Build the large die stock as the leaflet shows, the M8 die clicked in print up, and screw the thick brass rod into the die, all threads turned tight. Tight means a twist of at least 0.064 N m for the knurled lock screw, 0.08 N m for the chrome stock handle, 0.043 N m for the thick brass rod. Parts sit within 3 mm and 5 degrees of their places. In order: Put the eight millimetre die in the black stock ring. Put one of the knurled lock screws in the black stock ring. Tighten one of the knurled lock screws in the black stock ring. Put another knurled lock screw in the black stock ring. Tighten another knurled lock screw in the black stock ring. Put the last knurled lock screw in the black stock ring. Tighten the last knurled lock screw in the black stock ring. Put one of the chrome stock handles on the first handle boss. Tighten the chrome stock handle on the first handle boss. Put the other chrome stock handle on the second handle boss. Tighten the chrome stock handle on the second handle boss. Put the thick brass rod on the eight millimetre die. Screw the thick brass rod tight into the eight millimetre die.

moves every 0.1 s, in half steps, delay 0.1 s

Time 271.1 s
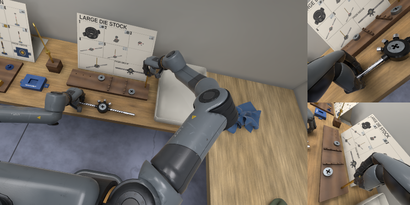C561 R528682387500600500431500572000t518542623i524554624m506553624r487540561e560591296 L444716353502600499482499402023t517473624i525433624m506434625r487460567e357639296

R500486500
R500474500
R500466500r500501498
R497462500
R489458493499496498500
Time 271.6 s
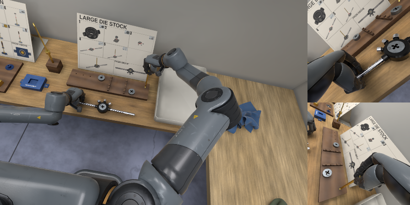C561 R528677387500600500431500572000t518542623i524554624m506553624r487541558e561588295 L444716353502600499482499402023t517473624i525433624m506434625r487460567e357639296

R477458485500490500500
R451472465500478503500
R424488449500466503500
R415496441500460503500
R412496440500460503500
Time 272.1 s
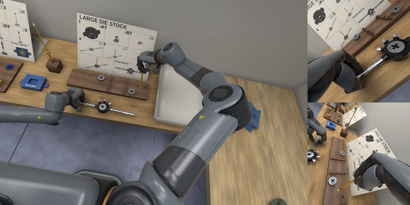C561 R518669380500600501420499560000t518542622i524554624m506553624r487542556e562581293 L444716353502600499482499402023t517473624i525433624m506434625r487460567e357639296

R412498440500460503500
R412496440501460504500
R412496438501462504500
R414496439500462503500
R414498439500460503500
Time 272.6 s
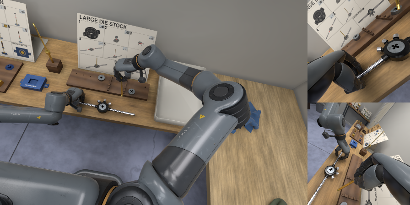C561 R493667363497600501404496526000t518542622i524554624m506553624r487542556e560580293 L444716353502600499482499402023t517473624i525433624m506434625r487460567e357639296

R416498442500462503500
R433502454500470503500
R452508467500478503500
R475520482500488503500
R493526495
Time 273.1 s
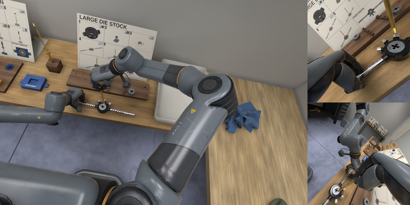C561 R473668349495600500400495495000t518542622i524554624m506553624r487542556e554581298 L443716353502600499482499402023t517473624i525433624m506434625r487460567e357639296

R500520500
R500516500
R501512502
R501512502
hold
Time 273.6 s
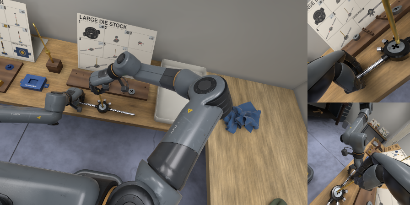C561 R472673348494600500400494494000t518542622i524554624m506552624r487542556e554584300 L444716353502600499482499402023t517473624i525433624m506434625r487460567e357639296

hold
hold
R503502503503500503500
R507502505505500509500
hold
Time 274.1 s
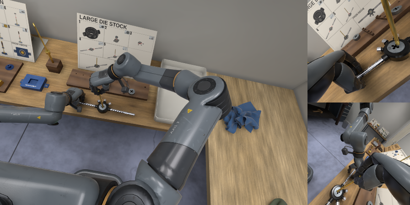C561 R473674349493600501400493494000t518542622i524554624m506552624r487542556e554585300 L443716353502600499482499402023t517473624i525433624m506434625r487460567e357639296

hold
hold
hold
L500502500
R500500500
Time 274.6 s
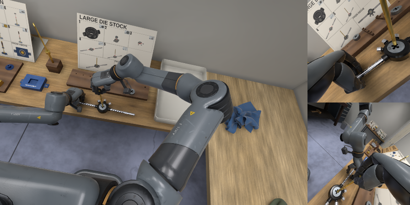C561 R473675349490599502401490494000t518542622i524554624m506552624r487542556e556587299 L444716353502600499482499402023t517473624i525433624m506434625r487460567e357639296

R500504500 Lt499500500
R499506498
R499506498
R499506498
R500504500
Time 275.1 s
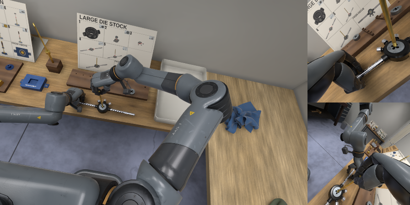C561 R473676349490599502401490494000t518542622i524554624m506552624r487542556e556588299 L444716353502600499482499402023t517473624i525433624m506434625r487460567e357639296

R500504500
hold
hold
hold
R497502500500520500500 L498482501t501504500i500497500m500496500
R499502498500538500500 L500462500t501505500
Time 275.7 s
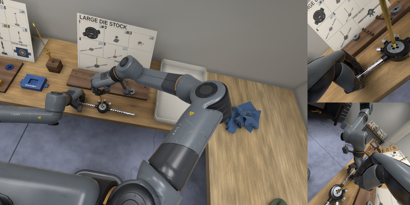C561 R473676349490599502401490494000t518542622i524554624m506552624r487542556e556588299 L444716353502600499482500402023t516473624i525433624m506434625r487460567e357639296

R497502497500544500500 L505458496504506499500t500504500m500497500
R497502497500542500500t500507498r500501500 L512468493509514495500t500501500
R499502498500528500500t500503499i500499499m500500499r500500502 L523482487515530490500
R498502501500506500500t499495500i500505500m500507500r500498506 L530494480521544485500
R497502503498478494500t499489501i501509501m500511501r500499507 L536500475526552481500
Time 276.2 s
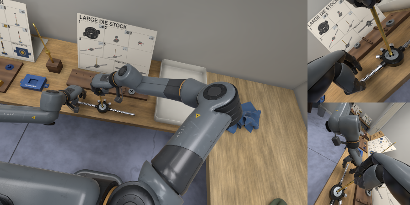C561 R473676348491599505404490527000t518542623i524554624m506552624r486543557e559584296 L447707352506600506470507405030t517477624i526430624m506430625r487460567e354635294

R497502503495452491500t499488501i501509501m500511501r500500507 L539502475528554480500e483510467
R497500503497424484500t499491501m500509501r500499505 L539504475529556481500
R498498504501402479500t500496500i500502500m500503500e415496552 L538504474527556483500
R497498503505392478500t500499500r500499502 L536504475524552482500
R497496500510388481500m500499500 L532506479522546482500
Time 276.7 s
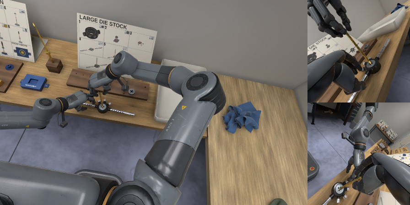C561 R473677349501600501404501473018t517530624i525564625m506565624r487540566e547584304 L458707346530593523433537436030t517477624i526430624m506430625r487460567e351640285

R499496498513390484500m500499500 L522514489514530489500
R500498497515390487500 L519520498506514495500
R502500499518390490500t500501500 L519520505503504497500
R503498500518390493500e447474505 L516522507
R503498500517390496500 L508520504
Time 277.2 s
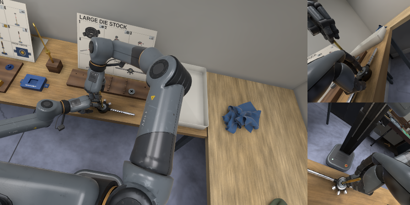C561 R473676349503598519476520405018t517530624i525564625m506564624r487540567e527584311 L465710344543587525424550459030t517477624i526430624m506430625r487460567e358655273

R503498500516390500500 L500516500
R504498499514388504500 L497518497
R505500503511390507500 L499522498
R506502508508390506500e511474491 L499522498
R505502509505390509500e518476490 Lm500503501
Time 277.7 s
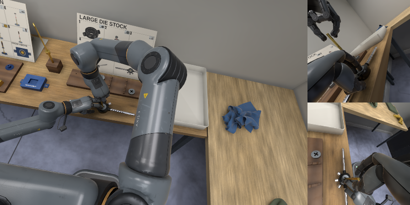C561 R472676349476594523569533436017t517530623i525564625m506564624r487540567e523577310 L466712345545586526425552459031t517476624i526429625m506428624r487460567e361658271

R502500509502390509500 Li500502500
R499500508502390509500 Lm500504501
R499502508499392508500 Li500503500
R499502508497392505500 Lt500502500m500505501
R498502507495390504500e531508493
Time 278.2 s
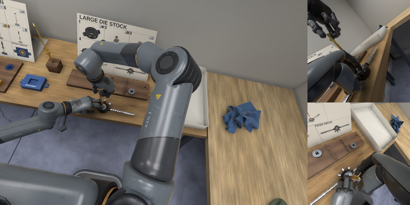C561 R472675350461591488587541528017t517530623i525564625m506564624r487540567e531574308 L466712344545585527425552459031t517476623i526429625m506428624r487460567e361659270

R495500507495390504500 Lm500505501
R495500507495390504500 Li500502500
R494500505496390501500 Lm500505501
R494502502497390500500e510522502 Lt499500500
R494502502497394500500 Lm500505500
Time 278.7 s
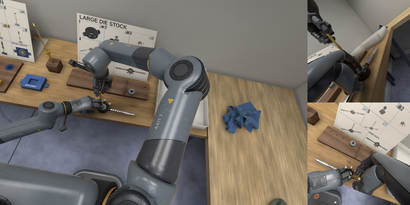C561 R471675349491589455518545587017t517530623i525564625m506564624r487540567e538579307 L466712345545585527425552459031t517477623i526430625m506429625r487460567e361659270

R494502502498414501500 Lt500499500m500505500
R498502501498438501500 Li500502499
R501500502500466500500 Lm500506500
hold
hold
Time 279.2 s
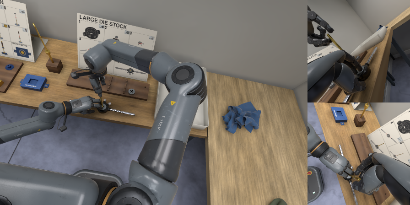C561 R471675349523589460458546578017t517530623i525564625m506564624r487540567e539584307 L466712345545585527425553459030t517476623i526430625m506429624r487460567e361659270

hold
Li500501500
hold
R501504504 Lm500506500
R502504506
hold
Lm500507500
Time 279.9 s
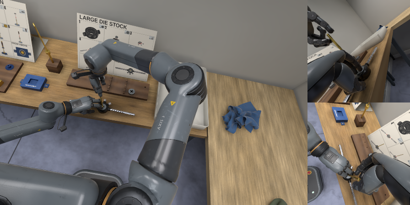C561 R471675349523589460458546578017t517530623i525564625m506564624r487540567e539584307 L466712345545585527425553459030t517476623i526431624m506429625r487460567e361659270

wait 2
L499524498i500500501
R500502503497500500500t500502500i500498500m500498500 Li500500501
Rt500504500i500495500m500495500 Li500499500
Rt500504500
R503502503t500504500i500495500m500495500
R503502503500504500500t500504500i500495500m500495500
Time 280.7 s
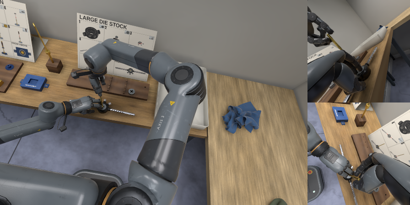C561 R471675349523588459458547578009t517534623i525559625m506559624r487540567e539585308 L466712345545585527425553459030t517476623i526430625m506429625r487460567e361659270

R504502505500524500500t500504500i500495500m500495500 Lm500507499
R505502506500548500500t500504500i499495500m500501500
R507502505500578500500t500501499i500499499m500499499
R507502505500600500500t501505498i500498499m500498499r500500499e489468496 Lm500508500
R508502504500610500500t501508497i500497498m500495498r500500497e485468497
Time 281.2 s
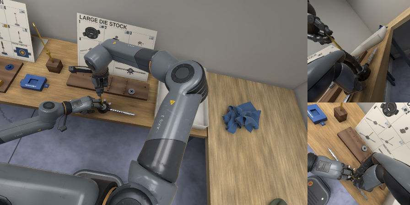C561 R472676349502588453497547588003t517537624i524555625m506557624r487540567e539582307 L466712345545585527425553459030t517476623i526430625m506429624r487460567e361659270

R508502504500612500500t501509497i500496498m500495498e487474497
R510502502500612500500m500495498r500500497e486478499
R508502501500610500500r500500497e484482500
R509502498500610500500r500500497 Lm500508499
R507500496497612500500r500500497
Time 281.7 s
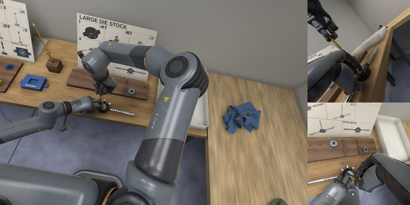C561 R472676350460589476576547546000t517539623i524554624m506555624r487540562e535575307 L466712345545585527425553459030t517476623i526430625m506429625r487460567e361659270

R506502495497612500500r500500497e481490502
R505502496500612500500
R502500493500610500500r500501497
R501500494498610501500
R499502496497610500500
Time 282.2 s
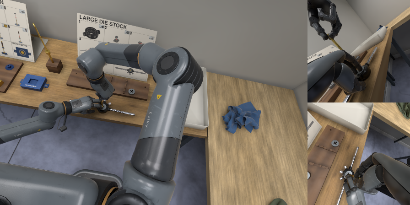C561 R472676350460588524576547456000t517538623i524554624m506554624r487541558e531573307 L466712345545585527425553460030t517476623i526430625m506429624r487460567e361659270

R498502494497612500500r500501499e481496502
R496500495500612500500 Lm500508500
R493500498500610500500
R493502498500610500500
R492502499501612502500
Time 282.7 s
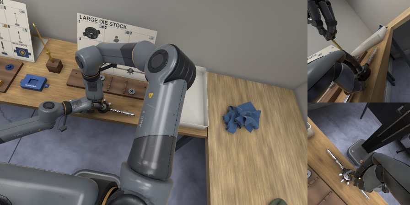C561 R472676349502588547498547412000t517538623i524554623m506554624r487542557e526573308 L466712345545585527425553460030t517476623i526430625m506429625r487460567e361659270

R491500502501612502500
R493500504500610503500e487484497
R494502505500610503500
R492502506500612500500
R494500508500612500500e496490495
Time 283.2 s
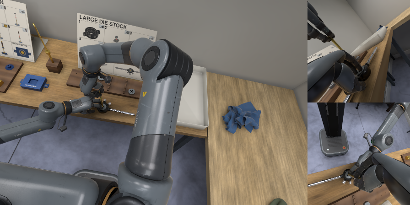C561 R472676349542588521422547459000t517538623i524553623m506554623r487542557e523570308 L466712345545585527425553460030t517476623i526430625m506430625r487460567e361659270

R498500510501606502500e507496496
R499502508501586502500e502490496
R498502507501562502500r500501500
R497500505501534502500t501504498i500500501m500500499r500500502
R498500504t500498500i500505501m500505501r500499505
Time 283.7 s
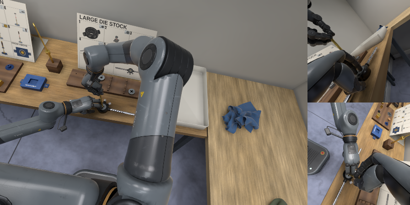C561 R472676349545588485416547528000t517538623i524553623m506554624r486542557e522567307 L466712345545585527425553459030t517476623i526430625m506430625r487460567e361659270

R498502504500500500500t500493501i501509501m500508501r500497507
Rt500493501m500508501r500498507
Rt500494501i501507501m500506501r500499505
Rt500497500i500502500m500502500
Rt500499500 L499524498
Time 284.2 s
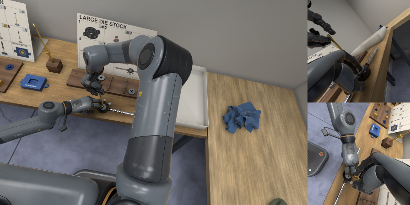C561 R471676349544588484417547530016t517531624i525563625m506563625r487540566e521566307 L466712345545585527425553459030t517476623i526430625m506430625r487460567e361659270

Lm500508499
Rt500501500
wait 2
R501502502500476500500
R502502499500450500500
R502502496500422500500
R503502495499400498500
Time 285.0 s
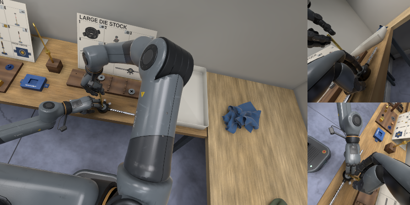C561 R472676349547588493413547514015t517531624i525563624m506563624r487540566e523568307 L466712345545585527425553459030t517476623i526430625m506430625r487460567e361659270

R505502496499390498500
R506500498500388500500
R507500499500390500500
R508502501499390498500
R508502504499390498500
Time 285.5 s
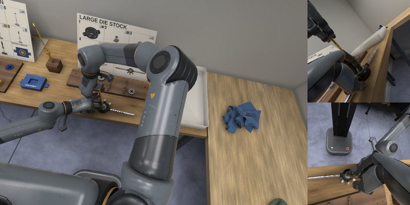C561 R472676348531588537443548433015t517531624i525563624m506563624r487540566e528574309 L466712345545585527425553459030t517476623i526430625m506430625r487460567e361659270

R508502504499388498500
R509502505499390498500e506500498
R508502506497390500500e506498498
R506502508498388501500e509500498
R506502511500390500500
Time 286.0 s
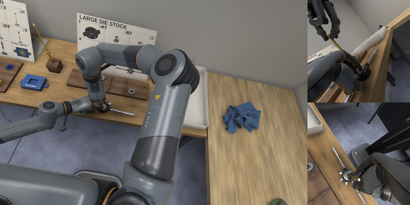C561 R473676349484588544532547418015t517531624i525563624m506563624r487540566e530576308 L466712345545585527425553459030t517476623i526430625m506430625r487460567e361659270

R505502509500390500500
R503502510500388500500
R502502512500390500500
R499502511499390498500e510500497
R496502511500388500500e510500497
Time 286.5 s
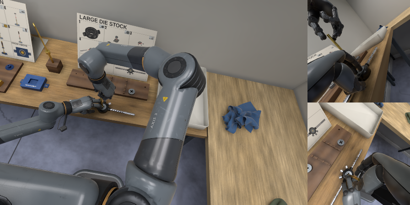C561 R473676350454588507588547488015t517531624i525563624m506563624r487540566e535577307 L466712345545585527425553459030t517476623i526430625m506430625r487460567e361659270

R496500511500390500500e513504497
R496502508500390500500e516510497
R495502507500388500500e514514499
R494502505500388500500e514516499
R493502504500390500500e513520500
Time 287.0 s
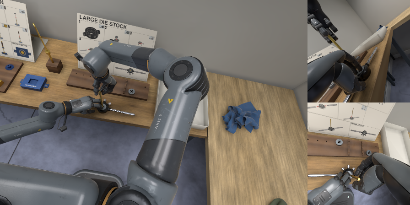C561 R472676350473589462553546571015t517531624i525563624m506563624r487540566e538579307 L466712345545585527425553459030t517476623i526430625m506430625r487460567e361659270

R493502504500390500500e511524501
R494502502498392501500t500502500i500498500m500498500e507524502
R496502501498412501500t500505500i500496500m500495500
R497502500500438500500i500496500
R498502501500466500500t500504500i500495500m500495500
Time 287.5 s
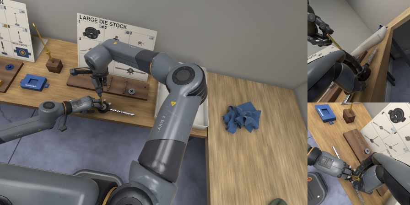C561 R471676349516588456470547583012t517533624i525561625m506561624r487540566e540585307 L466712345545585527425553459030t517476623i526430625m506430625r487460567e361659270

R501502502500492500500t500504500i500495500m500495500
R504502505500522500500t500504500i500495500m500495500
R505502506500550500500t500499500i500495500m500500499
R507502505498580501500t500503499i500499499m500499499
R508502504498602501500t501507498i500497499m500498499r500501499
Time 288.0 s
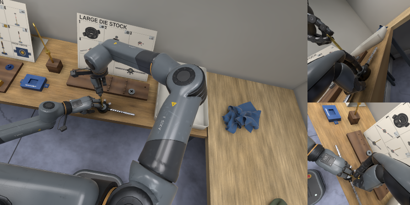C561 R472676350515588456473547584003t517536624i524555625m506555625r487540566e540585307 L466712345545585527425553459030t517476623i526430625m506430625r487460567e361659270

R508502504500608500500t501511496i500496497m500495498r500500497e489472499
R510500502500610500500t501510496i500496498m500495498e484472500
R508500501499612498500t501510497i500495498m500495498r500500497
R508500501499612498500r500500497
R510500500500612500500r500500497
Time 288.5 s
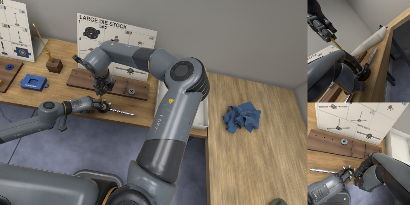C561 R472676349470588464558547567000t517539623i524555624m506554624r487540563e538579307 L466712345545585527425553459030t517476623i526430625m506430625r487460567e361659270

R509502498500612500500r500500497
R506502495500610500500e484490503
R506500495500610500500r500501497e480490504
R503500495497612500500
R501500494498612501500
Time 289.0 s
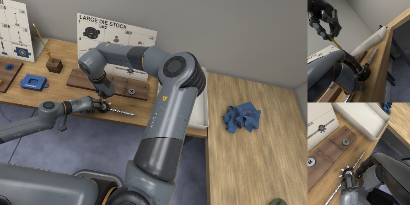C561 R472676350454588510587547483000t517539623i524554624m506553624r487540559e534576308 L466712345545585527425553460030t517476623i526430625m506430625r487460567e361659270

R501502494500612500500r500501499
R498500494500612500500
R496500495498610501500e487498503
R495502497498610501500
R493502498500612503500
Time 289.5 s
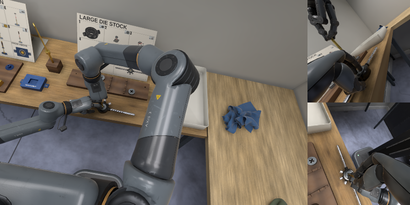C561 R473676349487588545526547416000t517539623i524554624m506553624r487542557e530577309 L466712345545585527425553460030t517476623i526430625m506430624r487460567e361659270

R494500499501612502500
R493500501500612500500
R493502504500612503500e490486498
R494502505500612503500
R494500505501610502500
